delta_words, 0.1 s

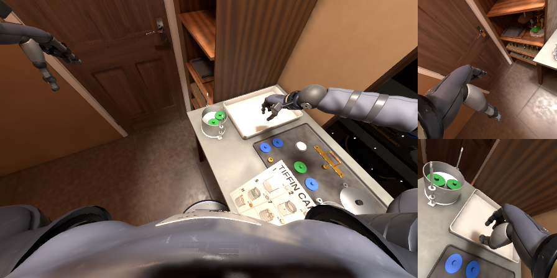R 266 501 423, 0 100 0, -36 0 93, 15, tips 16 26 125, 15 68 125, 6 43 74, -10 40 66, -22 39 60. L -403 243 360, 0 100 0, 1 0 -100, 96, tips 15 12 123, 21 -106 124, 4 -106 125, -13 -107 122, -28 -104 102. Base. Camera 1485, 0 86 51, 100 0 0

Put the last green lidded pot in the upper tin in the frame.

R right 30 down 6 near 23 cw 9 open 1t500500500i500500500m500500499r500500500l500500500 L right 0 B500500500
